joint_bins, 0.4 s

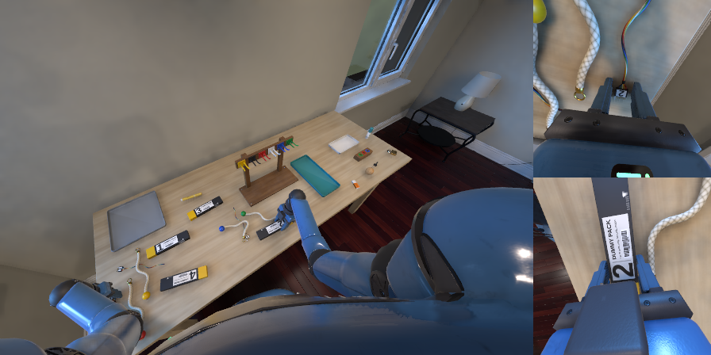R joints 8 10 71 19 -89 -114, 462 -195 860, -9 33 -94, 97 25 0, 49. L joints 56 19 59 0 -78 -30, 334 593 852, 0 0 -100, -44 90 1, 35. Torso joints 845. Base. Camera 103 -20 1764, 60 -16 -79, -26 -96 0

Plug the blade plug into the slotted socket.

128 128 128 128 128 127 106 128 128 128 128 128 128 0 128 128 128 128
